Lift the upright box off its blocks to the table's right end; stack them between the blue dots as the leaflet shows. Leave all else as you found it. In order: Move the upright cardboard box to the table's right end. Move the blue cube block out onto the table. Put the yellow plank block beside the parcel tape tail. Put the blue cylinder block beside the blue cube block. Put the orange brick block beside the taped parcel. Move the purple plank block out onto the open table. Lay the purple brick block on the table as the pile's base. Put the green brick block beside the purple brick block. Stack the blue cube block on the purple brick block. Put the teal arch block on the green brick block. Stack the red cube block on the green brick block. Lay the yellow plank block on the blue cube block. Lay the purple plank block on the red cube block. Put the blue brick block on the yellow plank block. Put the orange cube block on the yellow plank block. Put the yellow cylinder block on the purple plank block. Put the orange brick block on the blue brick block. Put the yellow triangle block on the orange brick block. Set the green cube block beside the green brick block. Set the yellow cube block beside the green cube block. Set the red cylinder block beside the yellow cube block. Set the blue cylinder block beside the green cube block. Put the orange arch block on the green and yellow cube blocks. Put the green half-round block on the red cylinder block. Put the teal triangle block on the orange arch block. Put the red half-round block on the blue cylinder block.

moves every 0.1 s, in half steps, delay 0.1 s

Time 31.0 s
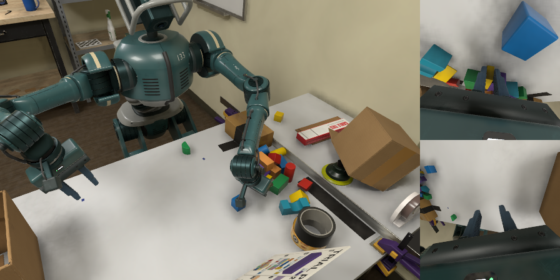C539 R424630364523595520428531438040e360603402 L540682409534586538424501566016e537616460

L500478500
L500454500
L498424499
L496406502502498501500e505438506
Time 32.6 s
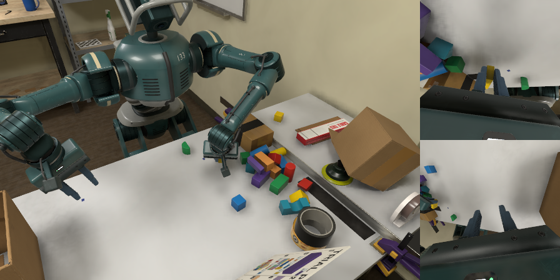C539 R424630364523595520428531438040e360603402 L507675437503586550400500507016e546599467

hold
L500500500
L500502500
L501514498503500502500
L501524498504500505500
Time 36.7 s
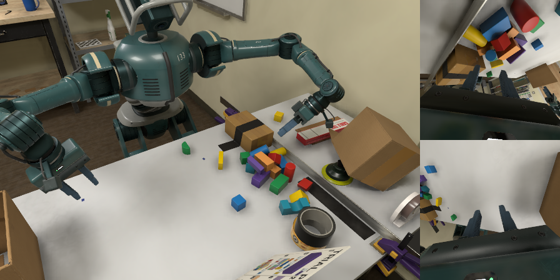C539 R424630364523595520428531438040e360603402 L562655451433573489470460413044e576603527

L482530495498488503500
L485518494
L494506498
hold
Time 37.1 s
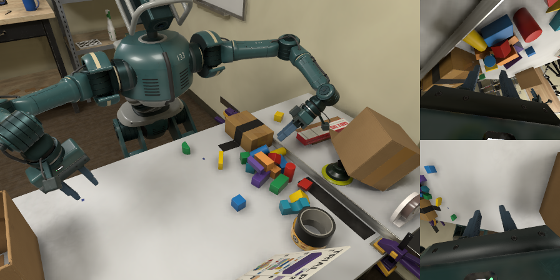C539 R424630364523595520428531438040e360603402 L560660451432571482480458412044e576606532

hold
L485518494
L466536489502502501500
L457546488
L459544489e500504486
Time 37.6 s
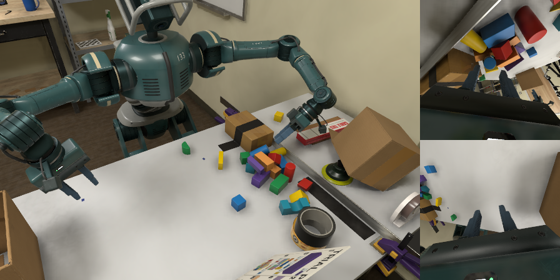C539 R424630364523595520428531438040e360603402 L556665449432571483479458411044e576608530

L464536492
L474524492
L488514496
L496506499
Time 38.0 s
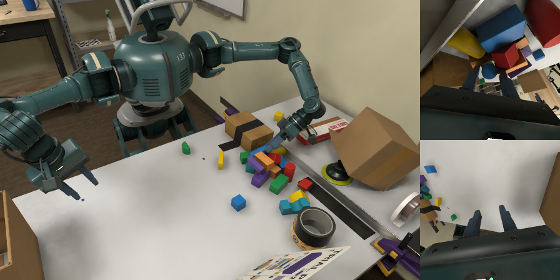C539 R424630364523595520428531438040e360603402 L550671448432571483479458412044e576608528

hold
hold
L502500501500500500460
L500500500500500500460
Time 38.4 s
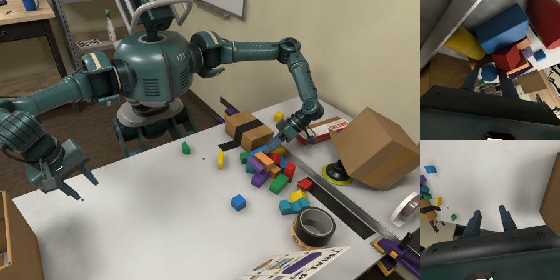C539 R424630364523595520428531438040e360603402 L549672447432571483479458412042e576609528

L500500500500500500460
L500498500500500500466
L500496500
L500480500
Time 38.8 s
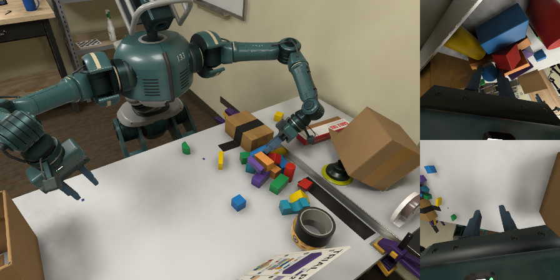C539 R424630364523595520428531438040e360603402 L549672448432571483479458411032e576609528

L500458500
L499430497498502496500
L493408493496508492500
L478402475492520480500e496456481
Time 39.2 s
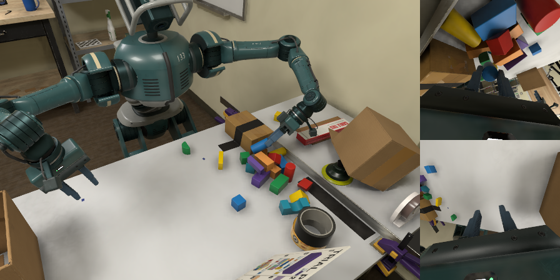C539 R424630364523595520428530438040e360603402 L549661447433572483478458412032e576606530

L464412453489528470500e493442451
L445440428486532464500
L435472411485534463500
L429492399485534463500
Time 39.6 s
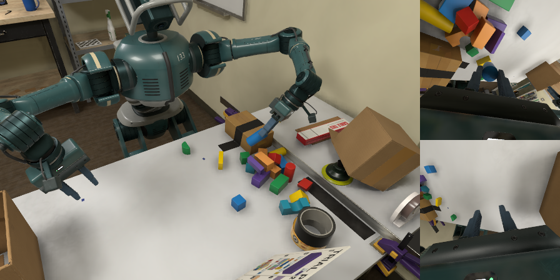C539 R424630364523595520428530438040e360603402 L540646436447584488452459423032e574596521

L428500397483532464500e457460383
L426504396483530464500
L429504395485530465500
L429504395485530465500
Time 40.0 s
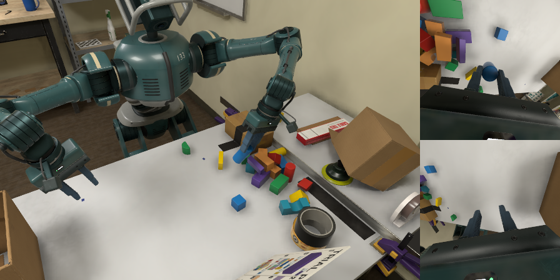C539 R424630364523595520428530438040e360603402 L525646414468594489425468442032e566588496

L430506393483530464500e412478395
L430514393482532463500e401484400
L434528398481534460500
L451560423485532463500
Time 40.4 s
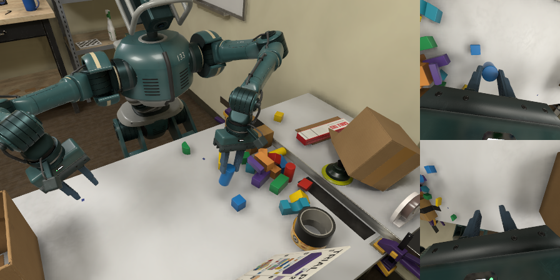C539 R424630364523595520428530438040e360603402 L508648390493598482406487467032e542585469

L472584449486526468500
L491584474491516482500
L500564490496508492500e492526487
L504536498498502499500e498510496
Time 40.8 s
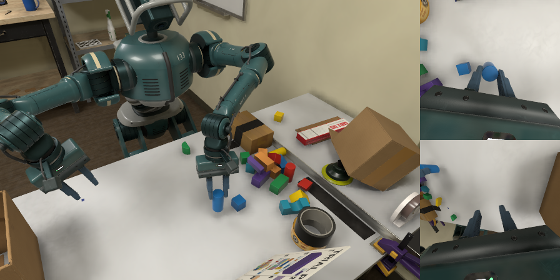C539 R424630364523595520428530438040e360603402 L504664383505597476402501480032e535591462

Le500502500
hold
hold
L499518502
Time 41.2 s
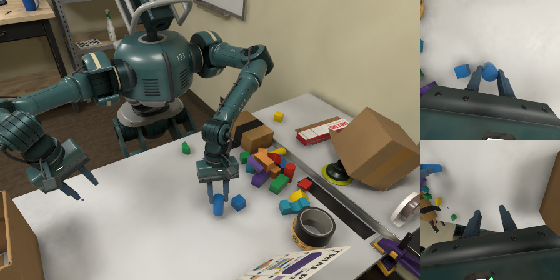C539 R424630364523595520428531438040e360603402 L504665383505597475402500481032e535591462

L499536502
L500538500
L501524498
L500512500
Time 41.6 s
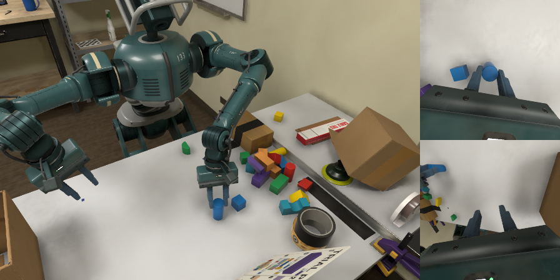C539 R424630364523595520428531438040e360603402 L504671383505597475402500481032e535594461

hold
hold
L500500500
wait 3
L500500500500500500540
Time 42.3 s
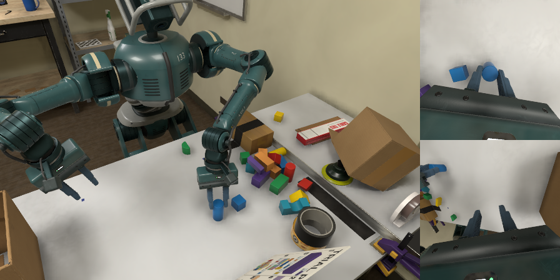C539 R424630364523595520428531438040e360603402 L504672383505597475402500481032e535595461

L500500500500500500540
L500500500500500500540
L500500500500500500538
hold
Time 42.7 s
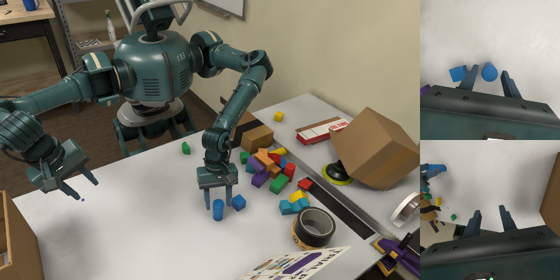C539 R424630364523595520428531438040e360603402 L504672383505597475402500481055e535595461

hold
hold
hold
hold
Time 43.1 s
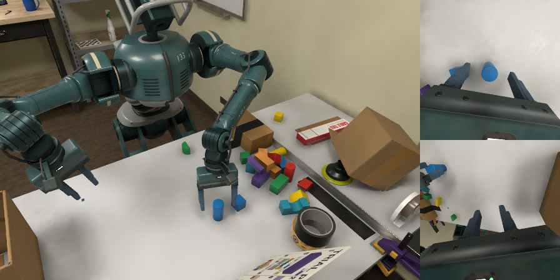C539 R424630364523595520428531438040e360603402 L504672383505597475402500481084e535595461

L499486504
L499466509
L507442522500506500500
L518428537499516502500
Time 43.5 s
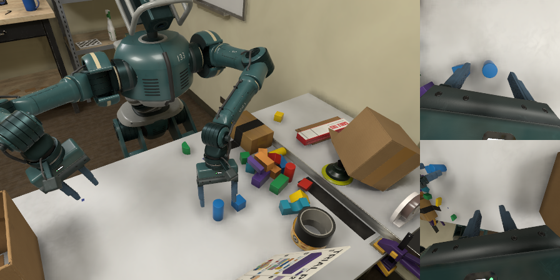C539 R424630364523595520428531438040e360603402 L504667384505597475402500481084e535593462

L544440560500532500500e566458563
L566464577500548500500e587476582
L581482587500558500500e595494595
L583488591500560500500e590508601
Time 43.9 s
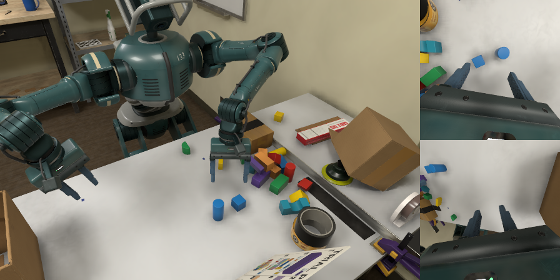C539 R424630364523595520428531438040e360603402 L514657397498597474400500507084e548585474

L583486591500560500500e580514606
L583488594502560501500e567518607
L584488592503560499500
L583490591501560498500
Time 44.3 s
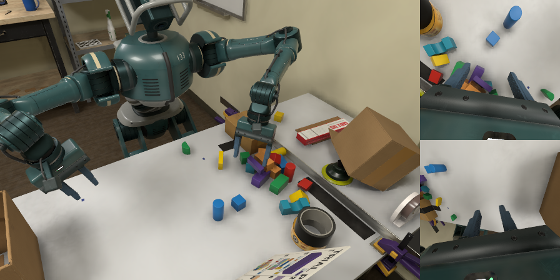C539 R424630364523595520428531438040e360603402 L532654416488597477412500547084e565588496

L579496589500560500500
L575508586500556500500
L551524560500542500500e514522554
L521538526501522498500
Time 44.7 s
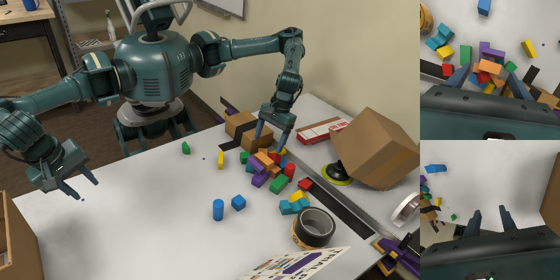C539 R424630364523595520428531438040e360603402 L549654435480597484440501580084e574595518

L504532505503508499500
hold
L500502500
hold
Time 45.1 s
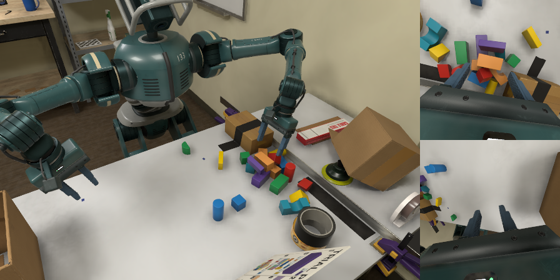C539 R424630364523595520428531438040e360603402 L549658436480597486443500582084e574596518

L500502500
L495518497498498499500
L490542493
L487556491
L488558489501498498500
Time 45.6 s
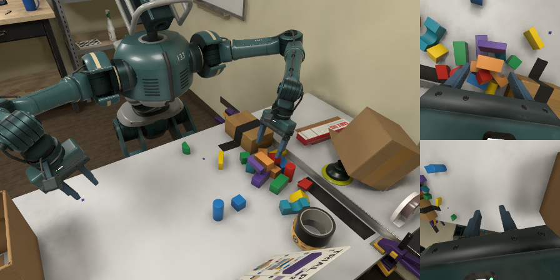C539 R424630364523595520428531438040e360603402 L548664435480597485442501582084e574599516

L491548492
L492538494
L495522497
hold
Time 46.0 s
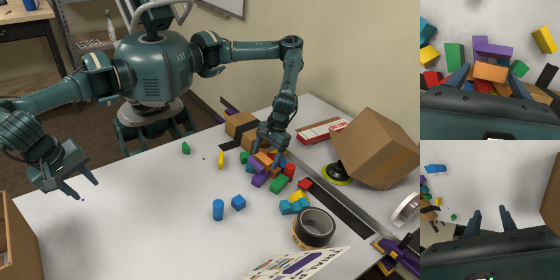C539 R424630364523595520428530438040e360603402 L546673433481597485442501581084e574602513

hold
hold
L502498501500500500460
L500500500500500500460
L500500500500500500460
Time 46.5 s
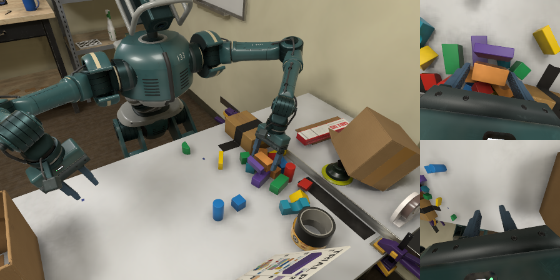C539 R424630364523595520428531438040e360603402 L546674433481597485442501581082e574602513

L500500500500500500460
L500500500500500500490
L500500500500500500490
L500494500500502500490e498490499
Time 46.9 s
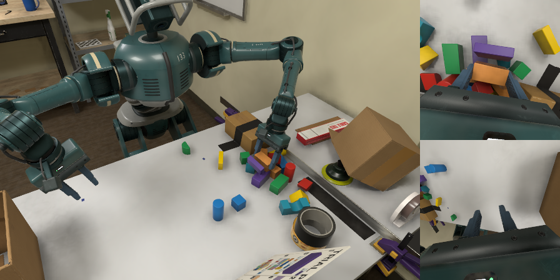C539 R424630364523595520428531438040e360603402 L546674433481597485442501581067e574602513

L500476500499502502500
L500452500
L501426506500502500500
L502404508
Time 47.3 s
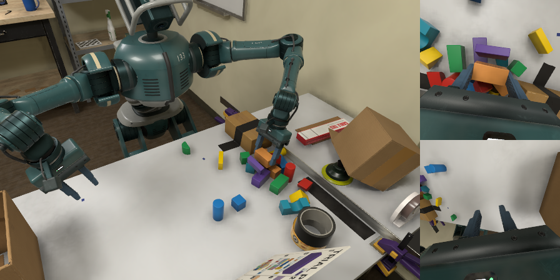C539 R424630364523595520428531438040e360603402 L546665434480597485443501582067e574598515

L505388513501504498500e495458521
L511386527502508497500e494456530
L520398552503510495500e497470549
L527422580502512497500e502492572
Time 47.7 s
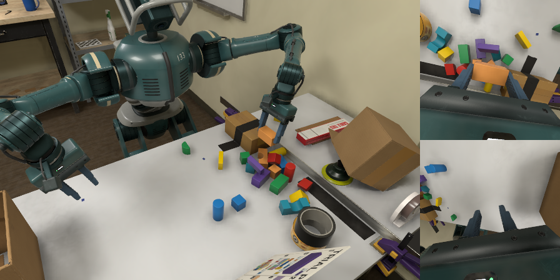C539 R424631364523595520428531438040e360603402 L547644438482597486446502584067e573592518

L537458601502514497500e503514590
L542484614504516498500e500528605
L542500619503516499500
L543504620502516501500
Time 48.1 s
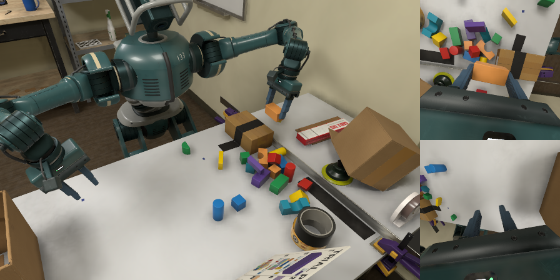C539 R424630364523595521428531438040e360603402 L555636459482598489454502589067e573593536

L543510620502516501500
L540526611501516503500
L533558593501516506500
L524588570501514506500
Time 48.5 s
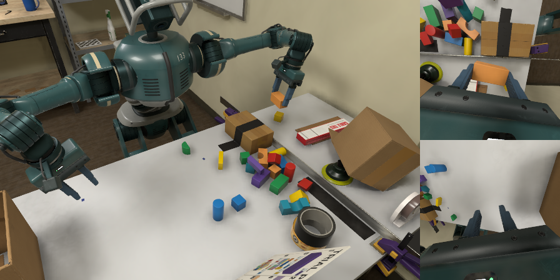C539 R424630364523595520428531438040e360603402 L564639482479597491464501593067e570605558

L515612545501510503500
L507616522499508502500
L503610509499506502500
L503596507
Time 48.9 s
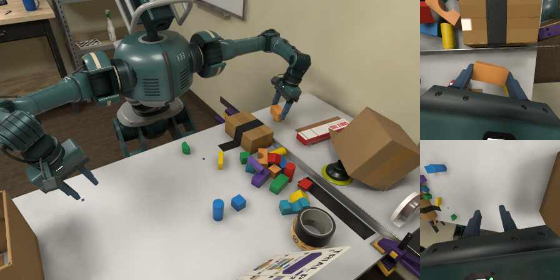C539 R424630364523595520428531438040e360603402 L566662491476597493472500596067e564613568

L502574504
L500550500
L498522499
L500506500
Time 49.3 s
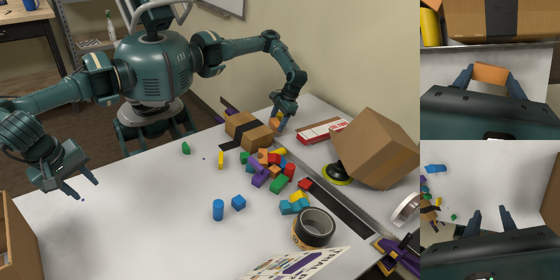C539 R424630364523595520428531438040e360603402 L567676491476597493472500596067e564614569

L500498500499500502500
hold
hold
L503516499501500498500
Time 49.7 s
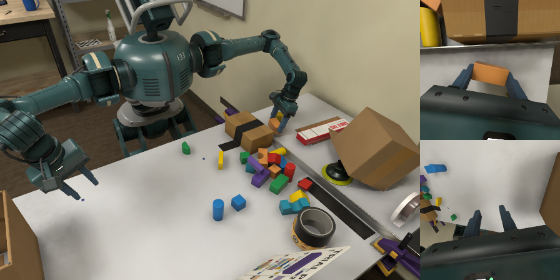C539 R424630364523595520428531438040e360603402 L567676492475597493472500596067e564614569

L504532501501498498500
L503532499
L500520500
L500510500
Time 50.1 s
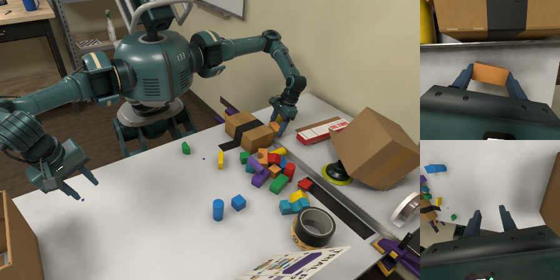C539 R424630364523595520428530438040e360603402 L567682492476597493472500596067e564613568

hold
hold
R500500500500500500491 L500500500500500500514
L500500500500500500513
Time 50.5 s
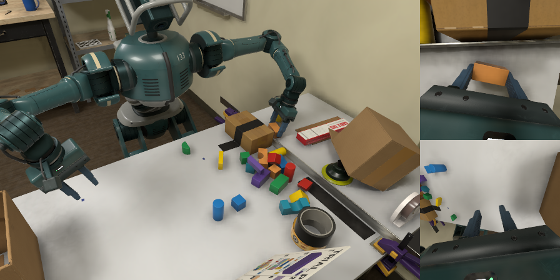C539 R424630364523595520428531438036e360603402 L567682492476597493472500596071e565613568

hold
hold
R503500502 L500496500
R523504513 L506476502
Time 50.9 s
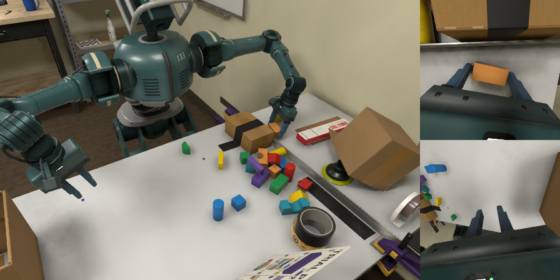C539 R424630364523595520428531438031e360603402 L567682492476597493472500596080e565613568

R549510527 L510450500502498501500
R578516542498502499500 L507424490504486501500
R599518554 L498408474508470503500
R607520560498504499500 L486414454513450506500
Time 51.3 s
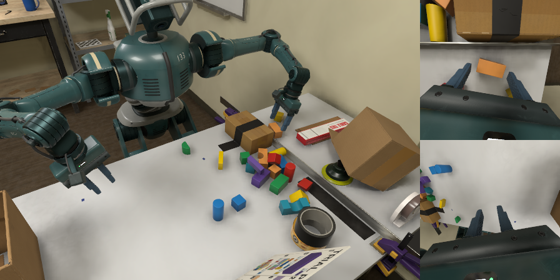C539 R436633370523595519428530438031e363604400 L568670490476597493465498594080e564613568

R612522563e556492475 L477426435519434508500
R613522561498504499500 L468436427520426509500
R612522563 L466434426520424509500
R612522563497504498500 L468434427520424509500e523460428
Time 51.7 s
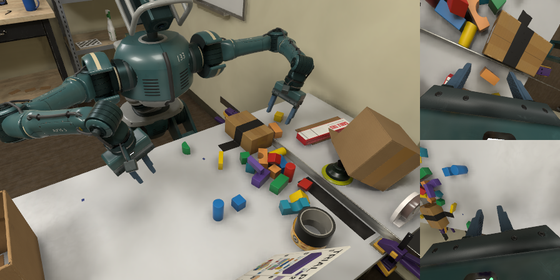C539 R459637383524595518426530439031e374603395 L563655477474596493427485567080e570609558

R613520561 L469436425520424509500e517452429
R613520561499502497500 L469436425519424508500
R613522561499504497500 L469438425519424508500
R612522560e599498498 L470438428518426510500
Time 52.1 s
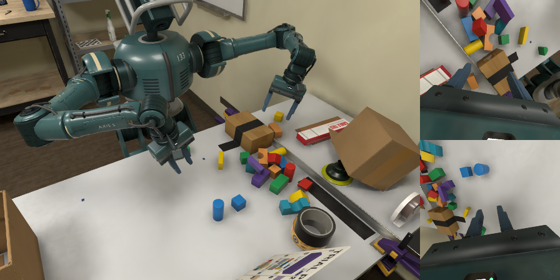C539 R483642397525595516425530440031e392603391 L557641461473596492405475516080e574599543

R610522562497504498500e603492506 L472440432518430510500
R613520561e607496514 L477452445513444506500
R613522561497502498500e609500522 L483466461509460504500
R613522561497504498500e612504531 L492484480505478503500
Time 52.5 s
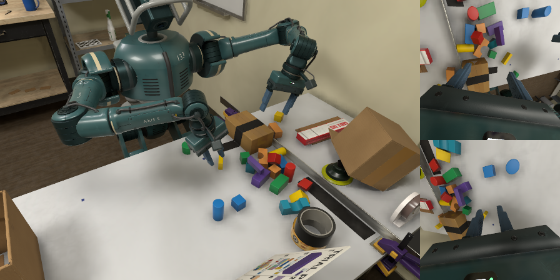C539 R506646410526595515424529442031e415602391 L551630448472596490409471471080e573591529

R612522560e606504540
R605530556499504497500e600506545
R593540548e587516546
R565546533498502499500
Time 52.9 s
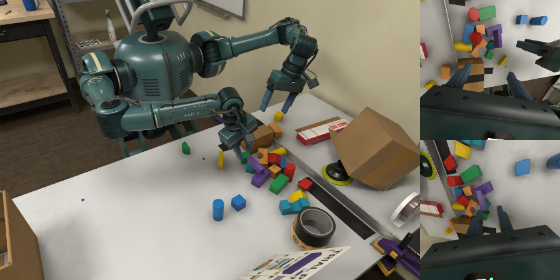C539 R528652422527595513423530443031e437603399 L550628447472595490411470465080e573589527

R536544515
R515526503
R506510499
hold
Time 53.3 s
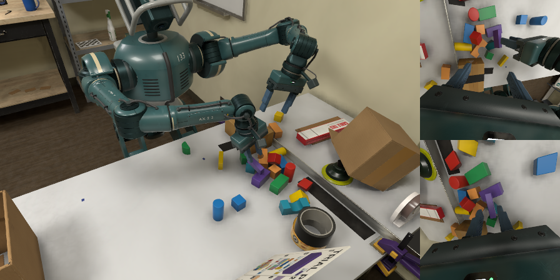C539 R536659426527595512423529443031e446607405 L550629446472595490411470465080e573589527

hold
R504522501497500501500
R509546504496500499500
R513556506497500501500
R514552505
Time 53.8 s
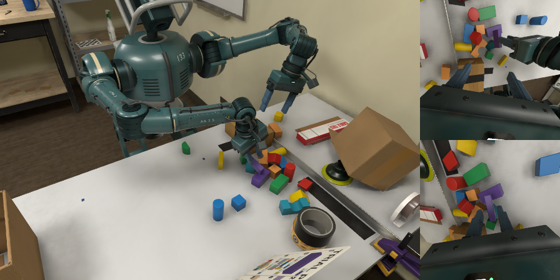C539 R537665426528596511423528443031e448611406 L550629447472595490411470465080e573589527

R512544504
R510534502
R506518502
hold
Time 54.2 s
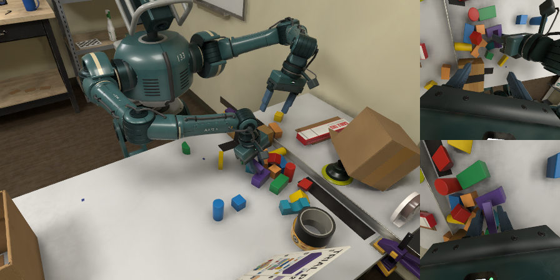C539 R539673427527596511423528443031e450614408 L550629447472595490411470465080e573589527

hold
hold
R500500500500500500469
hold
hold
